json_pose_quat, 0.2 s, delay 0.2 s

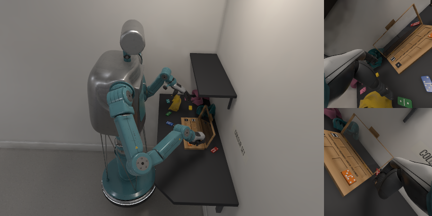R 475 -182 73, 11 11 -99, 92 37 14, 0, tips 21 44 80, 17 46 124, 6 44 75. L 379 157 148, 0 0 -100, -100 0 0, 96, tips 15 12 123, 21 -106 124, 4 -106 125. Base. Camera 262 -981 961, 0 79 -61, 100 2 3
{"right": {"position": [0.475, -0.182, 0.073], "rotation": [0.015, 0.557, 0.827, 0.075], "gripper": 0.000, "thumb": [0.021, 0.044, 0.080], "index": [0.017, 0.046, 0.124], "middle": [0.006, 0.044, 0.075]}, "left": {"position": [0.379, 0.157, 0.148], "rotation": [0.000, 0.707, -0.707, 0.000], "gripper": 0.096, "thumb": [0.015, 0.012, 0.123], "index": [0.021, -0.106, 0.124], "middle": [0.004, -0.106, 0.125]}, "base": [0.000, 0.000, 0.000]}

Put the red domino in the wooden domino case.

{"right": {"position": [0.505, -0.205, 0.069], "rotation": [0.014, 0.454, 0.882, 0.131], "thumb": [0.021, 0.045, 0.081], "index": [0.017, 0.047, 0.124], "middle": [0.006, 0.043, 0.075]}}
